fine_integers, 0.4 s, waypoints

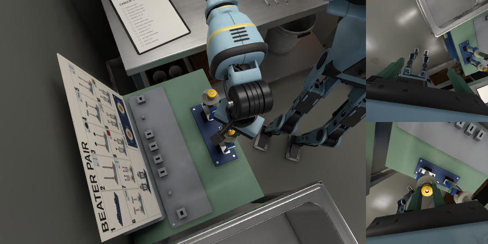R 391 -428 996, 0 0 -100, -19 -98 0, 25. L 360 -61 1255, 0 0 -100, 0 -100 0, 110. Base. Camera 623 -480 1629, -31 -13 -94, -34 94 -1
39050,-42824,99564,31229,-3027,-17,2524,36033,-6142,125505,-31377,23,17,11000,0,0,0

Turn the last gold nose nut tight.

39070,-42940,99456,26727,-16414,60,26,36029,-6141,125507,-31415,-2,0,11000,54,21,-3
